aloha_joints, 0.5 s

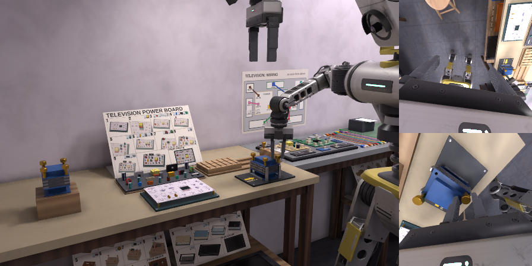R joints 88 116 -114 134 -108 72 -45, 199 -419 102, 0 0 -100, -92 40 0, 28. L joints 143 0 -122 58 -32 98 -133, 441 10 492, 0 0 -100, 0 -100 0, 110. Torso joints 458. Base. Camera 746 800 489, -18 -96 -22, -98 19 -2
[2.489, 0.008, -2.128, 1.020, -0.552, 1.719, -2.328, 1.00, 1.545, 2.016, -1.984, 2.339, -1.882, 1.252, -0.790, 0.25, 0.458, 0.000, 0.000, 0.000]

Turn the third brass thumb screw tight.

[2.488, 0.009, -2.128, 1.023, -0.552, 1.716, -2.327, 1.00, 1.443, 1.998, -1.916, 2.333, -1.862, 1.203, -1.989, 0.25, 0.458, 0.000, 0.000, 0.000]
